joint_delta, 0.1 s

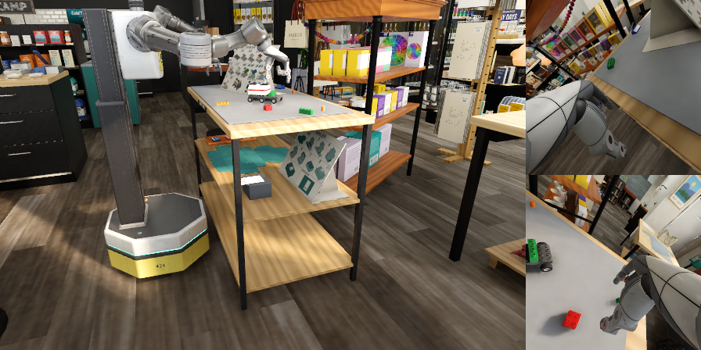R joints 39 74 -37 126 52 -75 59, 610 -344 990, 0 0 -100, 100 0 0, 49, tips 11 7 134, 17 96 135, 7 47 80, -11 44 71. L joints 78 102 -111 71 157 -43 -67, 482 744 924, 0 0 -100, -95 32 0, 51, tips 11 -5 134, 16 -97 136, 7 -47 80, -11 -44 72. Torso joints 700. Base. Camera 145 -1773 1167, 24 89 -38, 96 -27 -2

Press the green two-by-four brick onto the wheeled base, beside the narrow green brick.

R500500500500499500500501t500500500i500500500m500500500r500500499 L499498500498501499500501t500500500i500500500m500500500r500500500 B495523454
